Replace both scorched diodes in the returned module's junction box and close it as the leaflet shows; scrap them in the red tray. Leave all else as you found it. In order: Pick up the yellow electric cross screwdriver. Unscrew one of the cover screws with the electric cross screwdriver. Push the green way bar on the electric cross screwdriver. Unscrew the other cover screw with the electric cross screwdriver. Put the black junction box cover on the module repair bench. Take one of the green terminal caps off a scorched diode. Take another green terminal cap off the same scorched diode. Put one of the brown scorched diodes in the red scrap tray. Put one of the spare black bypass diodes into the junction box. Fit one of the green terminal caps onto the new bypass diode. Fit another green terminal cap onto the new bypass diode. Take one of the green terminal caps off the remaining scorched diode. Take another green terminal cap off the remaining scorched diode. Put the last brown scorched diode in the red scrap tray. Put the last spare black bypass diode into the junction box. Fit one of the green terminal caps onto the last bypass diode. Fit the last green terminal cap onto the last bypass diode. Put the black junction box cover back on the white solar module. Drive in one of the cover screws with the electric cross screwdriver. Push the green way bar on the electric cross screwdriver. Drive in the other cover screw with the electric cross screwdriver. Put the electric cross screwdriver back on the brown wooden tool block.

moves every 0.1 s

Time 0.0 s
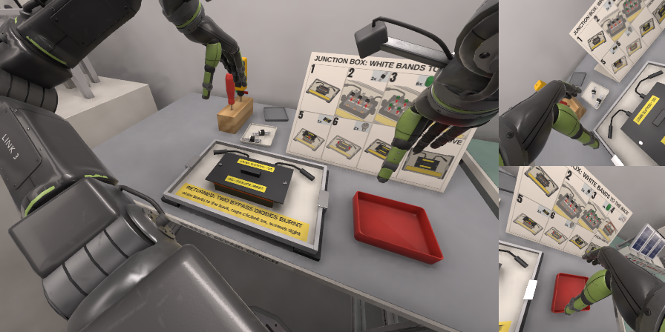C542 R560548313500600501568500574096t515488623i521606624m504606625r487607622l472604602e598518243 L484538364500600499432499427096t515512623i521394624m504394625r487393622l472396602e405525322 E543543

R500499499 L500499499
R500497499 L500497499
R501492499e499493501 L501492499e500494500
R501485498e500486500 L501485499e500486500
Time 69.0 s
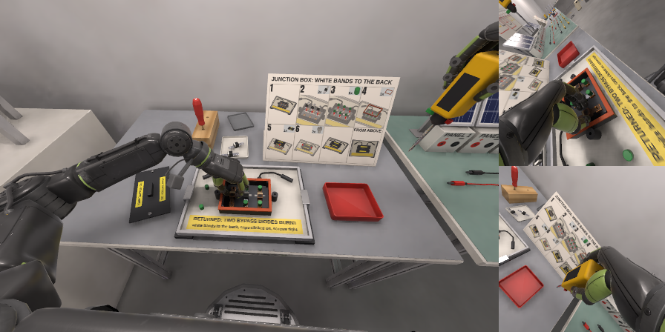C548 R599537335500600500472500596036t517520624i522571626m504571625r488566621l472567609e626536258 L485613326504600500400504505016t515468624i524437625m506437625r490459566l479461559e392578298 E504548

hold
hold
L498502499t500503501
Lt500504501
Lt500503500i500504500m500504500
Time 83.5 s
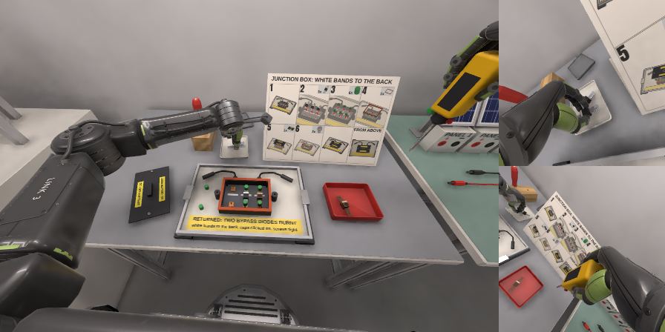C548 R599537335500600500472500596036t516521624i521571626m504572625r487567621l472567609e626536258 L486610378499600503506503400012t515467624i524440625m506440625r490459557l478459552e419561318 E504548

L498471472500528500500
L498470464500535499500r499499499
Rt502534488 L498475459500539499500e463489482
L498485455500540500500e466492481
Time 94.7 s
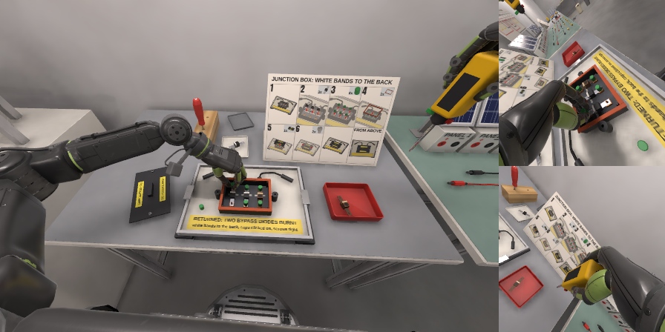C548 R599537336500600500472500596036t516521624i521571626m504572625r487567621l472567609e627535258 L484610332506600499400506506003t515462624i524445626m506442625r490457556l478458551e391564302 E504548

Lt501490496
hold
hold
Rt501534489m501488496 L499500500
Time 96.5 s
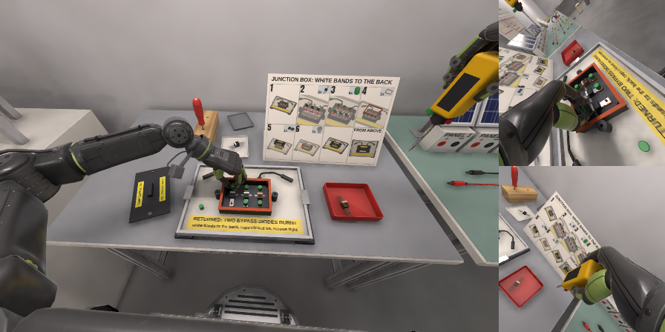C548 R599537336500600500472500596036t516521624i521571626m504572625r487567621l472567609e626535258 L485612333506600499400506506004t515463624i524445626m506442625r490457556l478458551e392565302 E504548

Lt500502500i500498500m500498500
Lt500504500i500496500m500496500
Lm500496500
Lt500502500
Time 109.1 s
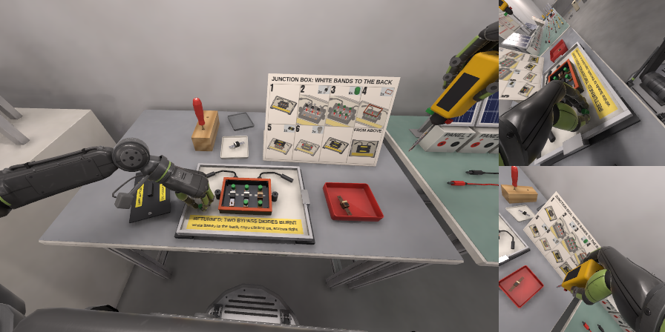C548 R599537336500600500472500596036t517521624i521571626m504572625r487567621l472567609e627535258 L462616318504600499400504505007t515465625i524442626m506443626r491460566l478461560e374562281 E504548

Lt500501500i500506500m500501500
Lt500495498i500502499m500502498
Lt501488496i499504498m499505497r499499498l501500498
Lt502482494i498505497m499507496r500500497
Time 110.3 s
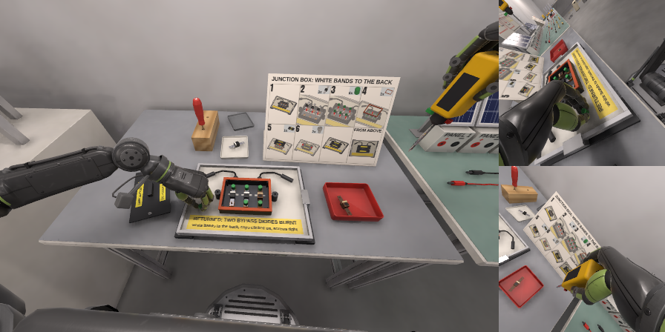C548 R599537336500600500472500596036t517521624i521571626m504572625r487567621l472567609e627535258 L462616317504600499400504505004t515463624i524443625m506446625r491460558l479460553e374562281 E504548

L500487499
L499483499
L500481499r499499499l500499498
L506482499
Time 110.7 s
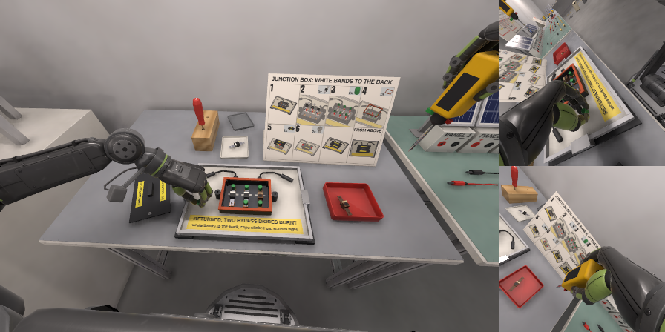C548 R599537336500600500472500596036t517521624i521571626m504572625r487567621l472567609e627535258 L462610317504600500400504505004t515463624i524443625m506446625r490459557l478459552e374560281 E504548

L515486501
L531492503500500499500r500498499
L544497503500500498500e525503535
L543501503i499508498
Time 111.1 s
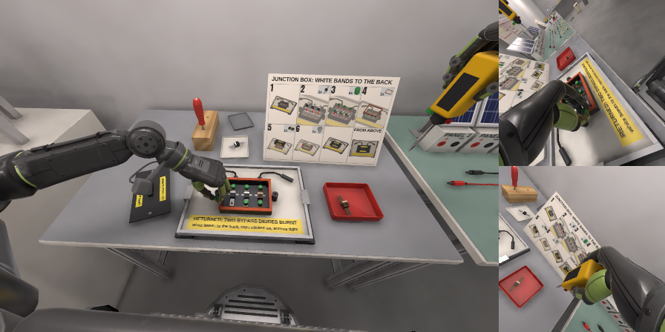C548 R599537336500600500472500596036t517521624i521571626m504572625r487567621l472567609e627535258 L477606319505600499400505506004t515463624i524443625m506446625r490457556l478458551e381561291 E504548

L534503502501500498500t500487495i498508497m500505498
L519507500t500486495
L505510499t501486495i498509497
L499507499m500506497
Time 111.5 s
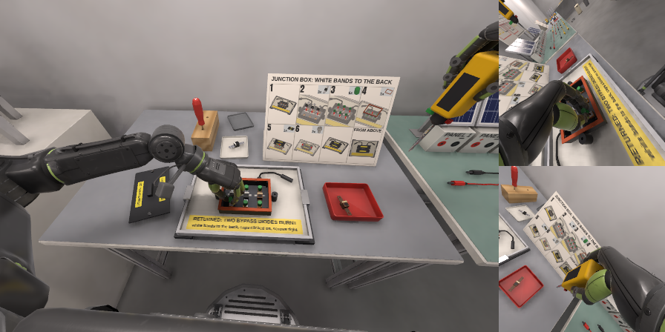C548 R599537336500600500472500596036t517521624i521571626m504572625r487567621l472567609e626535258 L484610319506600500400506506003t515462624i524444626m506445625r490457556l478458551e386563297 E504548

L498502499
hold
hold
hold
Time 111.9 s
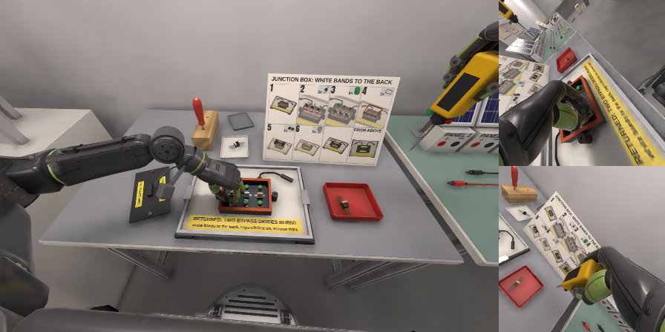C548 R599537336500600500472500596036t517521624i521571626m504572625r487567621l472567609e626535258 L484610319506600500400506506003t515462624i524444626m506445625r490457556l478458551e386564297 E504548

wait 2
L499500499
L499501500
L499502500
L499502499
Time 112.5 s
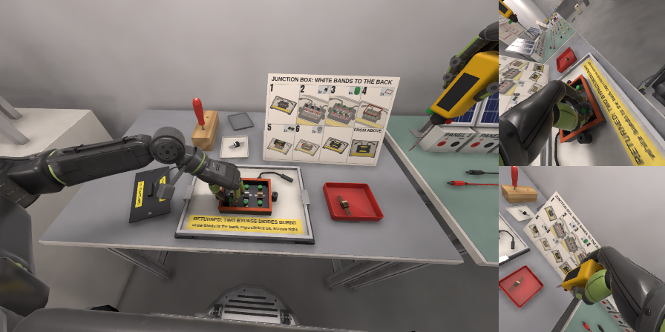C548 R599537336500600500472500596036t517521624i521571626m504572625r487567621l472567609e626535258 L484611320506600500400506506003t515462624i524444626m506445625r490457556l478458550e386564297 E504548

L499502499
L499502499i497509496
L499502499
L499502499
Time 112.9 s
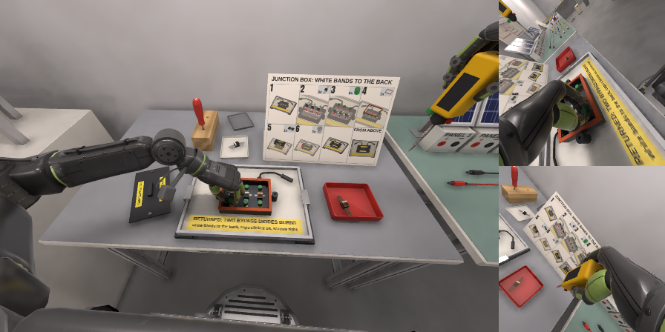C548 R599537336500600500472500596036t517521624i521571626m504572625r487567621l472567609e626535258 L484612320506600500400506506003t515462624i524444625m506445625r490457556l478458551e386564297 E504548

hold
hold
hold
Lt501493498i499505498m500503499
Lt500501500i500501500m500501500
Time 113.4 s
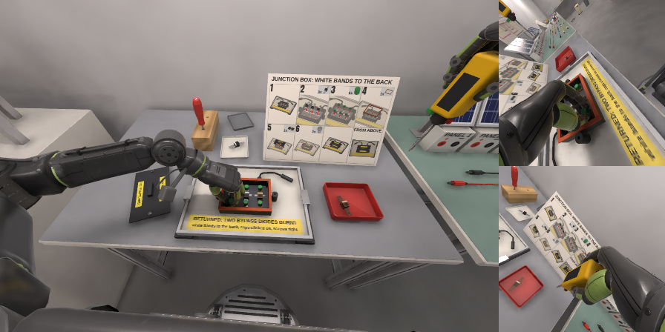C548 R599537336500600500472500596036t517521624i521571626m504572625r487567621l472567609e626535258 L484612320506600500400506506003t515463624i524444625m506445625r490457556l478458551e386565297 E504548

Lt500502500i500498500m500498500
Lt500504500i500496500m500496500
hold
Lm500497500
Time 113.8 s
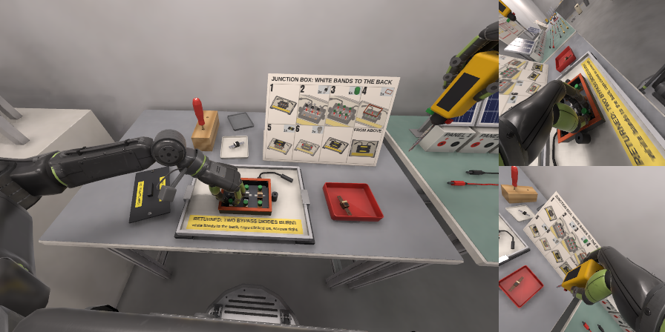C548 R599537336500600500472500596036t517521624i521571626m504572625r487567621l472567609e626535258 L484612320506600500400506506010t515466624i524440625m506442625r490457556l478458551e386565297 E504548

Lt500502500
hold
L499499499
L501499498t500503500
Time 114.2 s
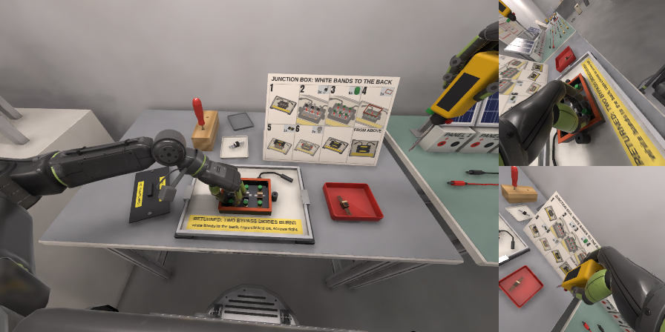C548 R599537336500600500472500596036t517521624i521571626m504572625r487567621l472567609e626535258 L484612320506600500400506506011t515466624i524439625m506441625r490457556l478458551e386565297 E504548

L501498498
L501497499
L501495499t500499501m500498500r500501501l500501501
L500492499i500499500r500501502
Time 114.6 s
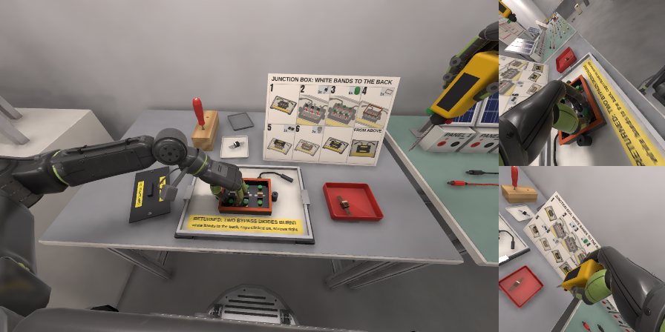C548 R599537336500600500472500596036t517521624i521571626m504572625r487567621l472567609e626535258 L485611319506600500400506506014t515468624i524439625m506440625r490458556l478459551e387564298 E504548

L499490499500500501500t500499501r500502506l501502505
L499491499500500502500r500501504l501501504
L500493498500500502500r500501503l501501506
Lr500502503
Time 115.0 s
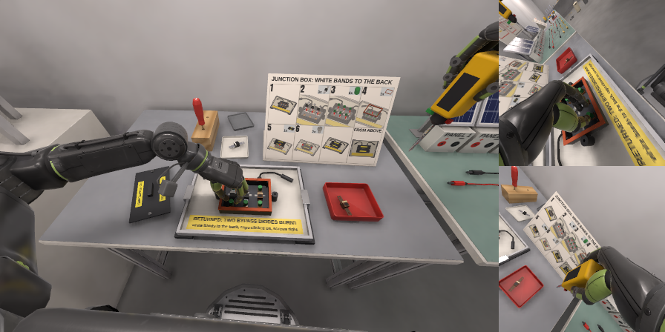C548 R599537336500600500472500596036t517521624i521571626m504572625r487567621l472567609e626535258 L485608319504600500400504506014t515467625i524438625m506439625r490459561l479461557e388563299 E504548

L499498499r500502503l500501504
Lr500501503l500500502
hold
hold
Lr500499501
Lr500499501
Lr500499501
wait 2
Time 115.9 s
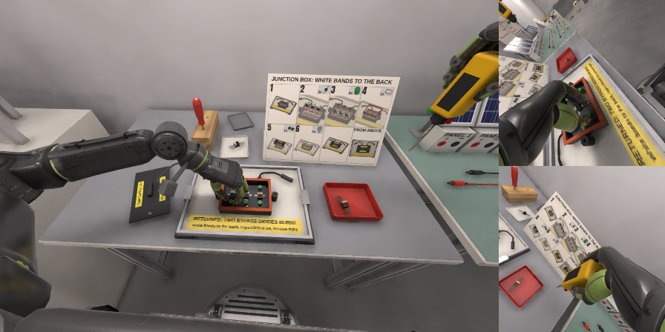C548 R599537336500600500472500596036t517521624i521571626m504572625r487567621l472567609e626535258 L485608319504600500400504506014t515468625i524438625m506439625r490460566l479461559e388562299 E504548

L499501499t500494500i500505500m501505500
L499502499
L499503499t500494500i500506500m500505500
L499502499t500494500i500506500m500505500
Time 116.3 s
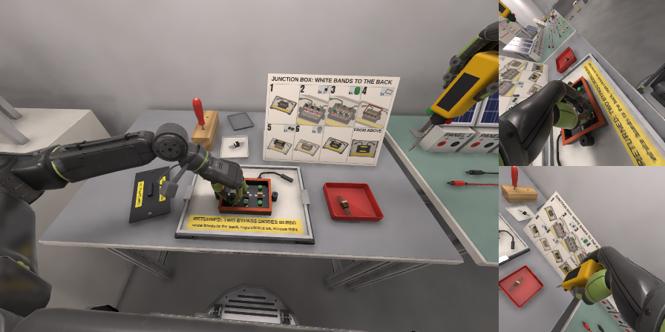C548 R599537336500600500472500596036t517521624i521571626m504572625r487567621l472567609e626535258 L485609319504600500400504506003t515461625i524444626m506444625r490460566l479461559e388563299 E504548

L499502499t500495500i500506500m500505500
Lm500503500
L498501499t500494498i499503499m500502499
L498501499t501490496i498505498m499504498r500500497l500500498
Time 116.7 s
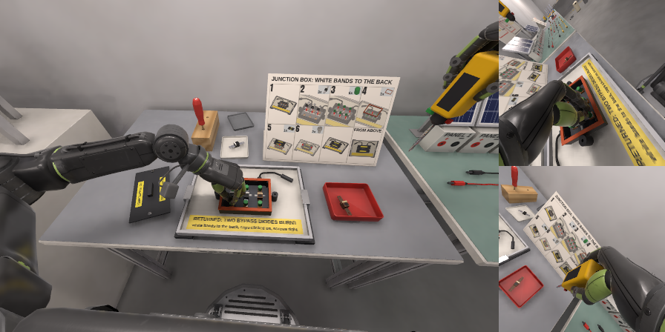C548 R599537336500600500472500596036t517521624i521571626m504572625r487567621l472567609e626535258 L485610319504600500400504506000t515457625i524448626m506447625r490460566l479461559e388563299 E504548

L499503498t501491497i499504498l501500497
L499504498r500500497
L499506498r500500497l501500498
L500508499l500500498
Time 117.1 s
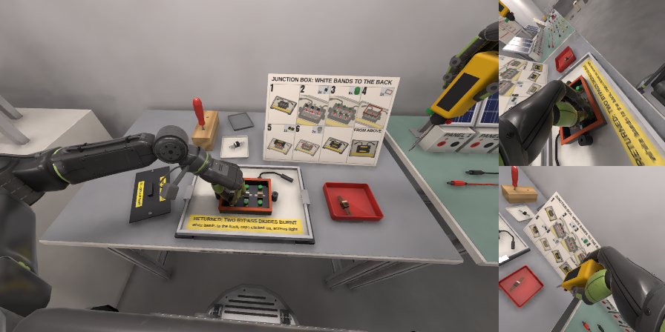C548 R599537336500600500472500596036t517521624i521571626m504572625r487567621l472567609e627535258 L485610320504600501400504505000t515457625i524449625m506448625r490460562l479461556e388564299 E504548

Lr500499498
hold
Ll500499499
Lr499499499
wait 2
L500503498t501493498i499501500m500501499r500500501
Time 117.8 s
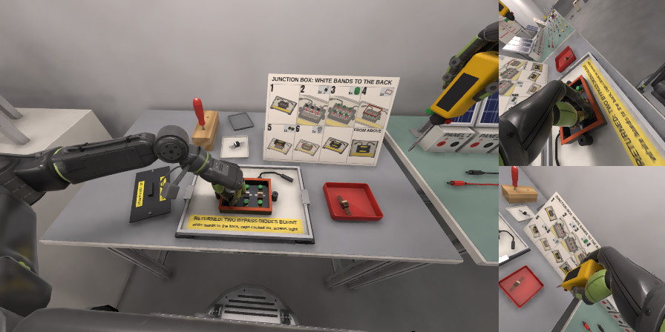C548 R599537336500600500472500596036t517521624i521571626m504572625r487567621l472567609e627535259 L485610320504600501400504505000t515457625i524449625m506448625r490458559l479460554e388564299 E504548

L500498498t500500499i500497500m501497500r500500502l500500502
L500494498t500508499i500492500m501492500l501502503
L500491499t500511500i501489501m500491501r500500502l501502503
L499493499i500492500r500500502l501501503
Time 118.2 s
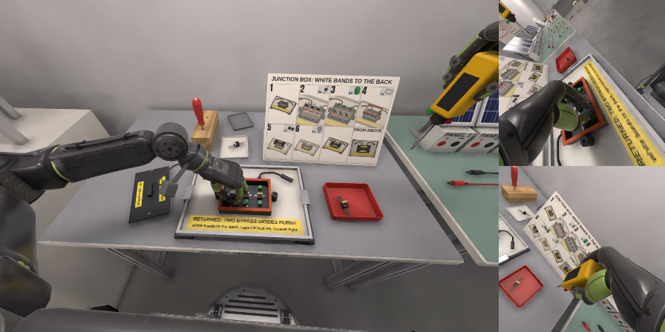C548 R599537336500600499472500596036t517521624i521571626m504572625r487567621l472567609e626535258 L485608319504600500400504506010t515465624i524440626m506440625r490459562l479462557e388563299 E504548

Lm500497500r500500502l500500502e501496501
Lr500500502
Lr500500502l500500501
hold
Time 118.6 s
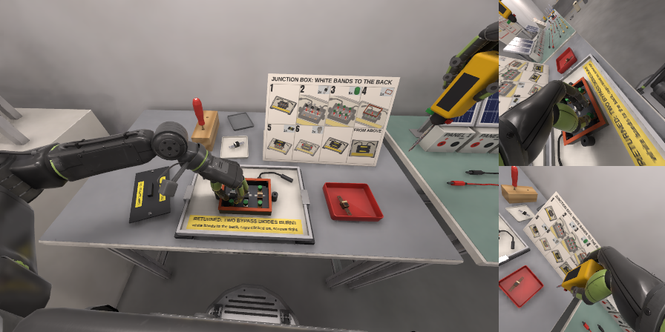C548 R599537336500600500472500596036t517521624i521571626m504572625r487567621l472567609e626535258 L485608319504600500400504506015t515468624i524438625m506438625r490459565l479461559e388562299 E504548

Lr500501501
Lr500501501
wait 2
L497506500
L496512500
L497513500
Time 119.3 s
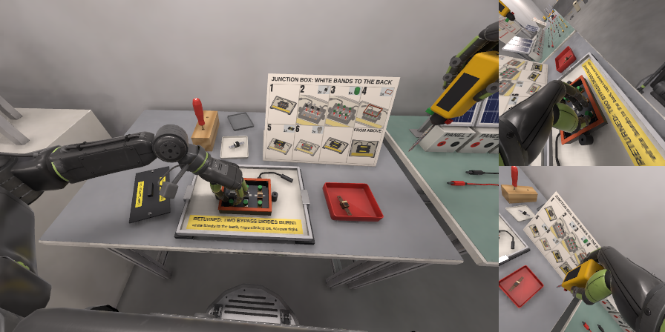C548 R599537336500600500472500596036t517521624i521571626m504572625r487567621l472567609e626535258 L484611319504600500400504506015t515468624i524438625m506438625r490460566l479461559e388563299 E504548

L499509499
L499504499
hold
hold
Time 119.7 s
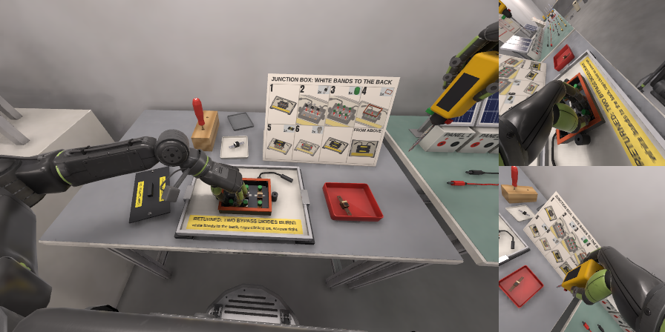C548 R599537336500600500472500596036t517521624i521571626m504572625r487567621l472567609e626535258 L484613320504600500400504506013t515467624i524438625m506438625r490460566l479461559e388565299 E504548

Rm499488496r502495499
Lt500496500i500504500m500505500
hold
Lt500496500i500504500m500505500
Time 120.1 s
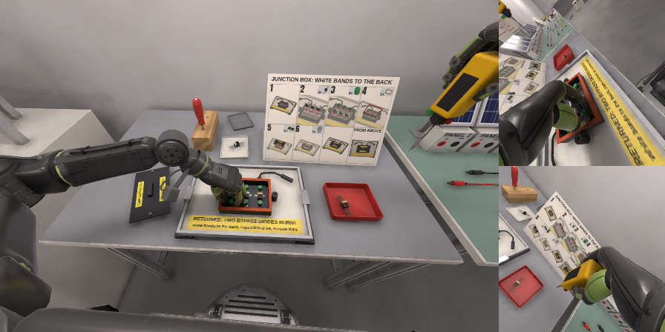C548 R599537336500600500472500596036t517521624i521572626m503571625r488567622l472567609e626535258 L484613320504600500400504506008t515465624i524442625m506442625r490460566l479461559e388565298 E504548

Lt500501500i500504500
Li500505500m500500499
Lt501496499i499501500m500502499
L499499499t501488497i499502499m499505498r500500498l500499498
